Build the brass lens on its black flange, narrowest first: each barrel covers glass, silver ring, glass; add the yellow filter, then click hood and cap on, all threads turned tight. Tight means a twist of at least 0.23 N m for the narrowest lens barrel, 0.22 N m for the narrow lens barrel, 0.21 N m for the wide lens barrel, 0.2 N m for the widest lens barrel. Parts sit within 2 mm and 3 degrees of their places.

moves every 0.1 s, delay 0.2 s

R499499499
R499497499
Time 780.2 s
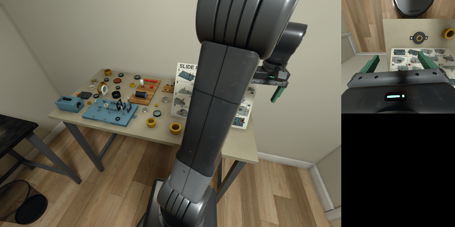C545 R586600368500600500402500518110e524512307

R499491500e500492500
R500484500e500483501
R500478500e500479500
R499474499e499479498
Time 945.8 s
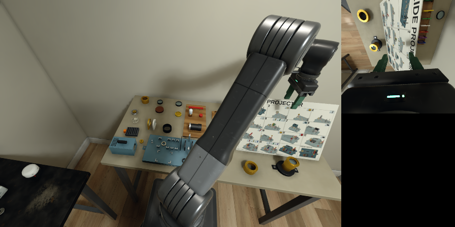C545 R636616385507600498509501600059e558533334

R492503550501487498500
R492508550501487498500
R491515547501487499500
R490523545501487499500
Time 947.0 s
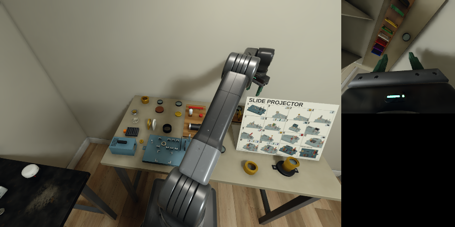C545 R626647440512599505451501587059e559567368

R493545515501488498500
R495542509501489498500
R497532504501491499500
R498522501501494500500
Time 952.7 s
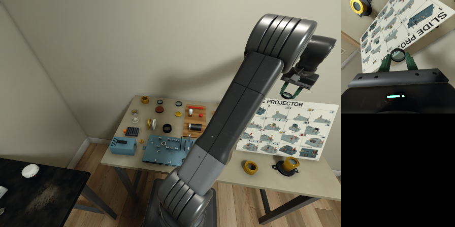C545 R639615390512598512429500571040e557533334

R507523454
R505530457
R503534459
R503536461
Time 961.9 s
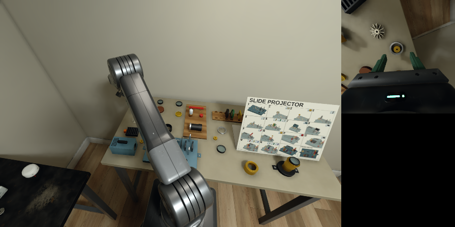C545 R439677444501600499411501547065e463569369

hold
hold
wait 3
R500504497
R501511495
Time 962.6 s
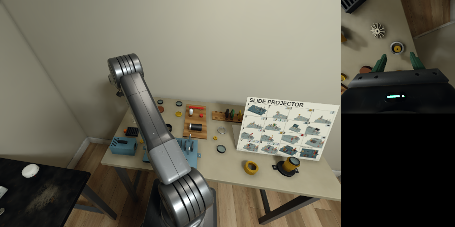C545 R440677444501600499411501547065e463569369

R501519494
R501522494
R500519496
R501514498
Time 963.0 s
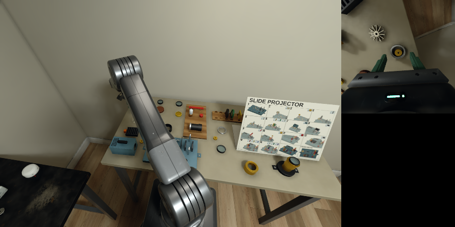C545 R440683442501600499411501547065e462570370

R501506499
R501501499
hold
R501499499500500500460
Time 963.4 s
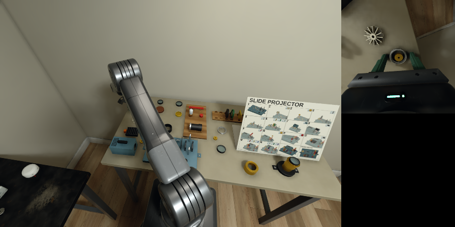C545 R440689442501600499411501547065e461574371

R501499499500500500460
R501499499500500500460
R501499499500500500460
R501499499500500500490
R500499499500500500490
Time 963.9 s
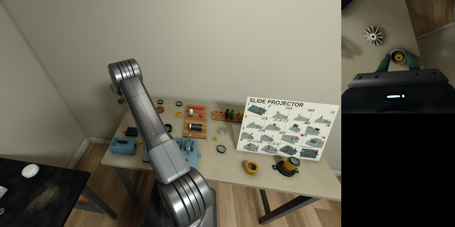C545 R440689442501600499411501547046e461574371

R500499499500500500490
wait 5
R501489499
R501477499
R501463498
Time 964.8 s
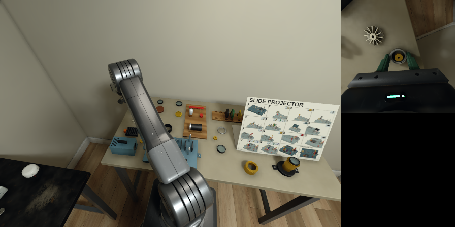C545 R440689442501600499411502547046e461574371

R502453498
R507453496
R514461493
R523473488
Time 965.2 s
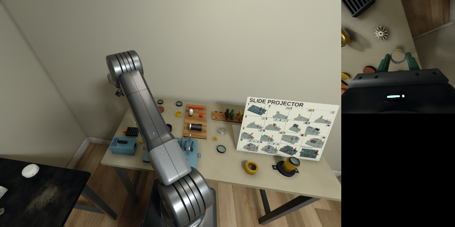C545 R440671441501600499411501546046e464565368

R532483483
R541490479
R547495477
R549498475
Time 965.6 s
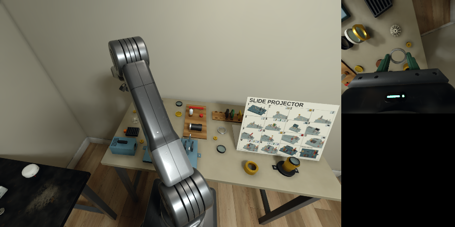C545 R452661436501600499411501546046e470553362

R549498475
R549498475
R549498475
R549498475
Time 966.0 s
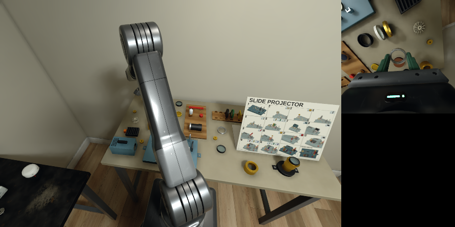C545 R473660425501600499411501546046e481542357

R549497475
R550497475
R550498475
R549498475
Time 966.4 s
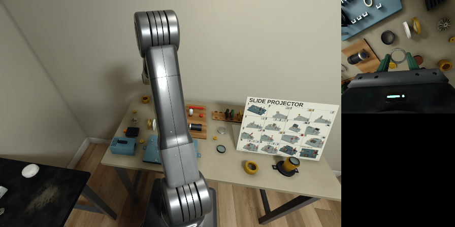C545 R495660414500600499411501546046e492534352

R549498475
R549498475
R549498475
R548498475
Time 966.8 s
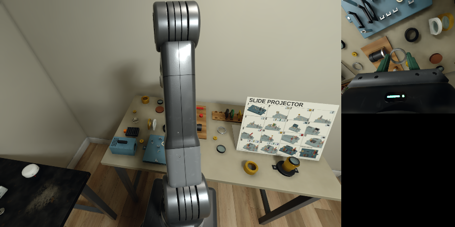C545 R516659403500600499411501546046e504529347

R548498475
R549498475
R549498475
R549498475
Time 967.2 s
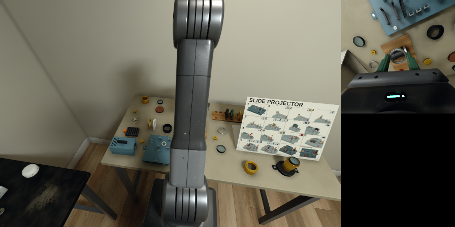C545 R538659392500600499411501546046e515526343

R548498475
R548498475
R549498475
R549498476
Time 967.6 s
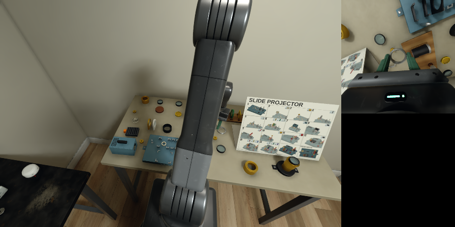C545 R559658382500600499411500546046e526524338

R548498476
R548498476
R549498475
R549498475
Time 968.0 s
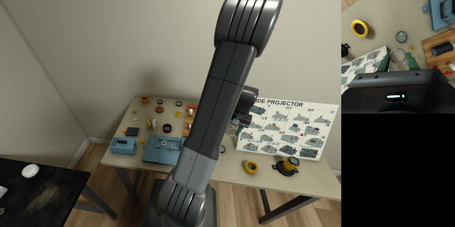C545 R581657371500600499411500546046e538525334

R548498476
R548498476
R548498476
R548498475
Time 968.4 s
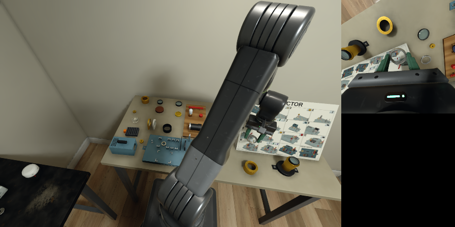C545 R603657360500600499411500546046e550527330

R547498475
R547498475
R547498476
R545500477
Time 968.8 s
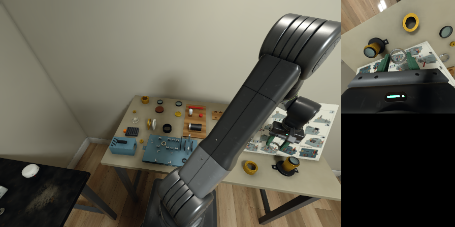C545 R624656349500600499411500546046e562531326

R540502479
R527506486
R513508493
R504506497
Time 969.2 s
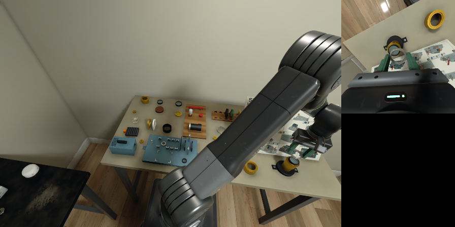C545 R643657339500600499411500547046e573538322

hold
hold
hold
hold
hold
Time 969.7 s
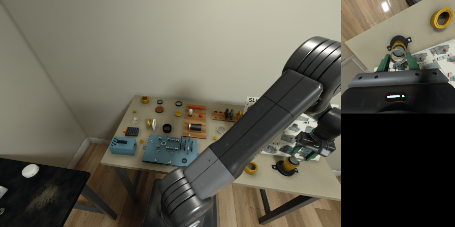C545 R646659338500600499411501547046e577540322

R497499500
hold
hold
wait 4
R499505500
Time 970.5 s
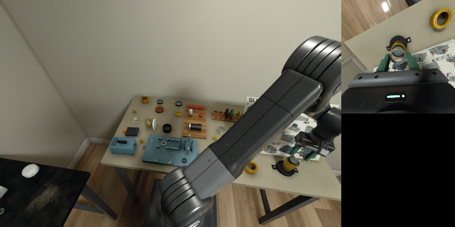C545 R645659338500600499411501547046e576540322

R499512500
R499515500
R499513499
R499509499
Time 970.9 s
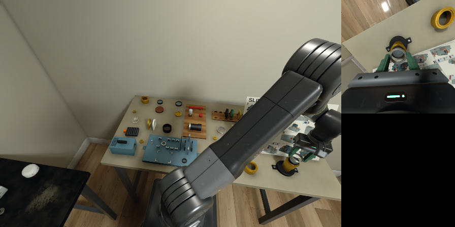C545 R645663339500600499411501547046e578542322

R499506499
R499503500
hold
hold
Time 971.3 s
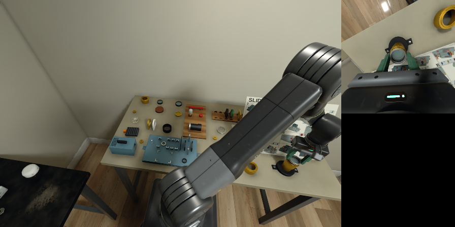C545 R645667338500600499411501547046e580544323

R499500499500500500515
hold
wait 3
R499499500
hold
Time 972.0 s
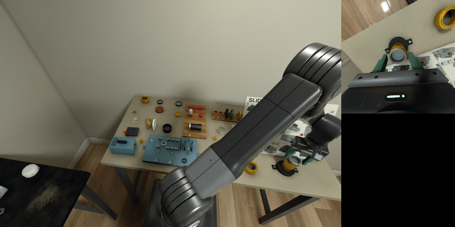C545 R645668338500600499411501547061e580544323

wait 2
R499490499
R499478499500499500500
R499465499
R498455500500499500497
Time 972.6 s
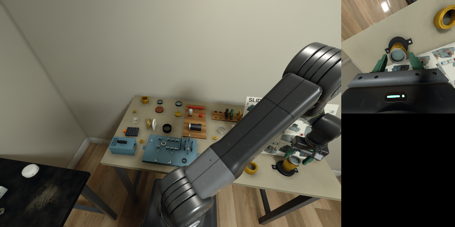C545 R645666339500600499411501547061e579543323

R496453501
R494457503
R488467508500499500500
R481477514
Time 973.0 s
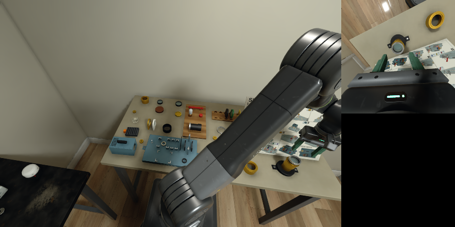C545 R645648339501600499411501545061e571535319

R471488522500499500500
R464497528
R460502531500499500500
R459503532
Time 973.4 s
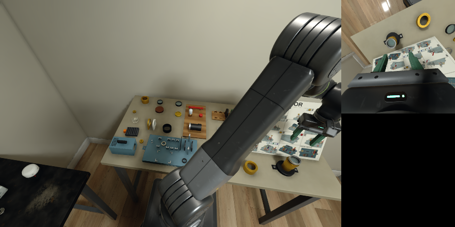C545 R637638345501600499410501544058e562529319

R458504532
R458504532501499500500
R457504531
R458503531500499501500
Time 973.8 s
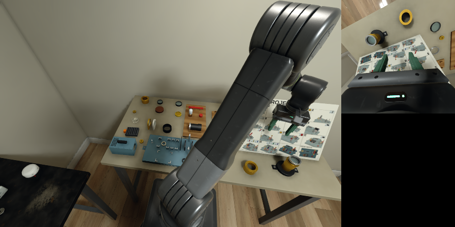C545 R619639360501600499410502543058e553526324

R458503532500499501500
R458504532
R458504532501499500500
R458504531
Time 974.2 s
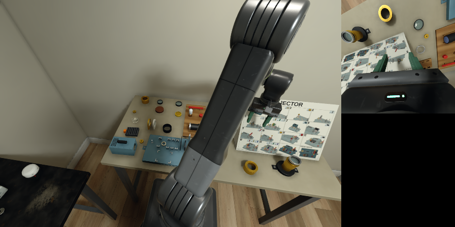C545 R601641374501600499409501542058e544524329

R458504531500499500500
R458504532
R458503532501499501500
R458503531501499501500
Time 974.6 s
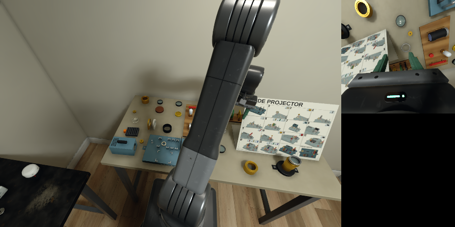C545 R583643389501600499409502541058e536525336

R458504531
R458504532500499500500
R459504531
R459504531501499501500
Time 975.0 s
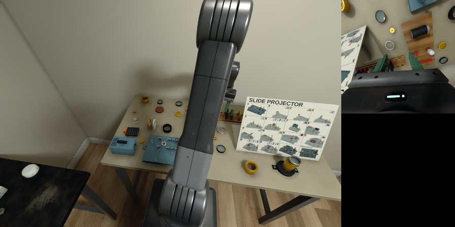C545 R564645403501600499408501540058e528527343

R459503531501499501500
R459503531500498500500
R458504532
R458505532
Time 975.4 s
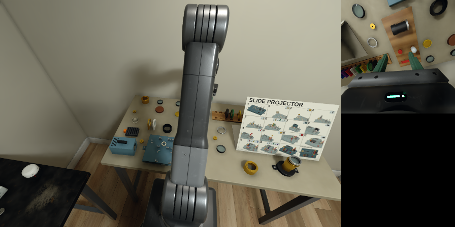C545 R546647418501600499408501538058e519531350

R459504531
R460503531501499501500
R460503531
R459504531
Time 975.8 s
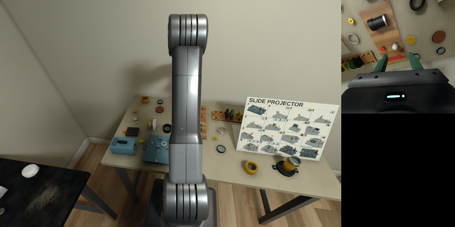C545 R528649433501600498407502537058e510538359

R459504532501499500500
R459504532
R459504531500499500500
R460504530500499501500
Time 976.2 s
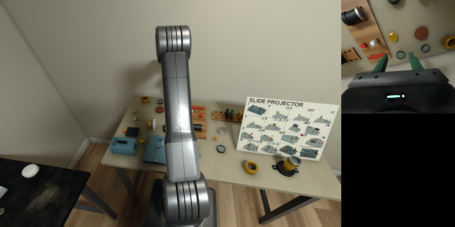C545 R510651447501600499407501536058e501547367

R463506529501499501500
R466510526
R473518520500499500500
R482526514500498500500
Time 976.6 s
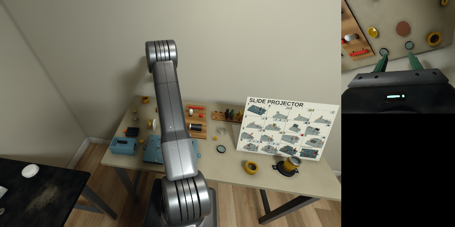C545 R492654461501600499406501534058e492560375

R491536507
R497541502
R500534500
R501523499
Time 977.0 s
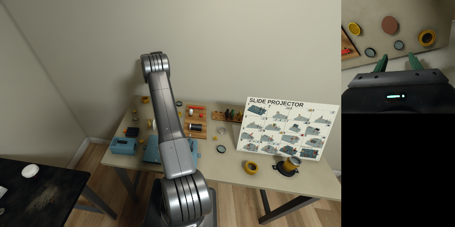C545 R483666468501600499405502533058e487574382

R501511499
hold
hold
hold
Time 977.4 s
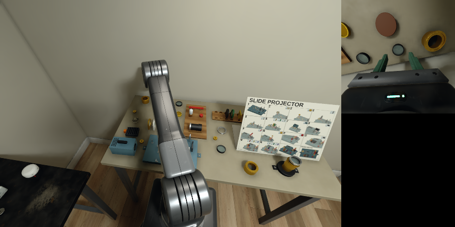C545 R483677468501600499405502533058e486580384

hold
hold
R502499498
R503499498
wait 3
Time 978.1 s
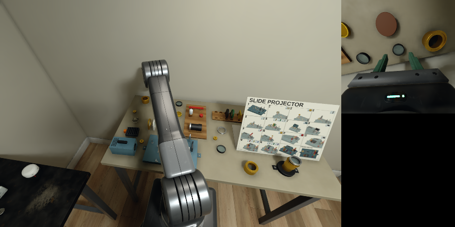C545 R483677468501600499405501533058e486580384

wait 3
R500504498
R500510498
R500518498
R500522498
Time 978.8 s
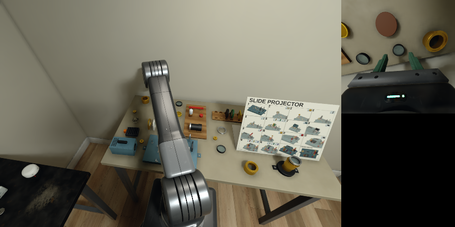C545 R483679468501600499405501533058e486580384

R500518498
R500512499
R500506499
hold
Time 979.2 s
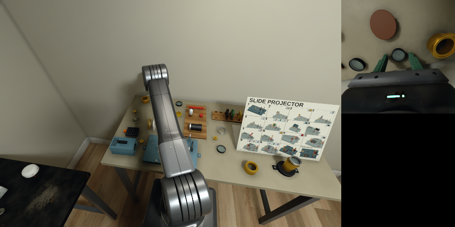C545 R483687468501600499405502533058e486585386

hold
R501499499500500500460
R501499499500500500460
R501499499500500500460
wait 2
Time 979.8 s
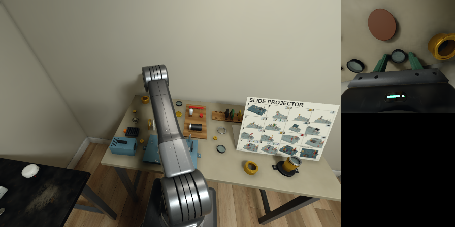C545 R483688468501600499405502533058e486586386

R501499499501500500460
hold
hold
hold
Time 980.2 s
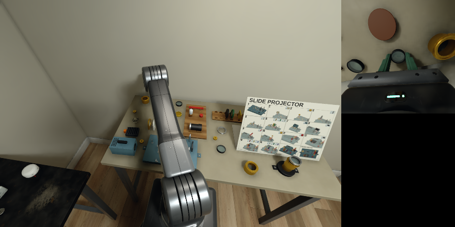C545 R483688468501600499405501533040e486586386

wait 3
R500489499
R500478499
R501464499
R502455498
